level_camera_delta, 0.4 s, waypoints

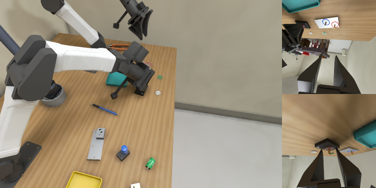R 23 573 515, 47 77 43, -69 1 72, 40. L 26 433 714, 62 67 -41, 52 4 85, 38. Camera 597, 3 77 64, 100 -4 0

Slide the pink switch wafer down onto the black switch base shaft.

R485467485500500500499 L500500500500500500500
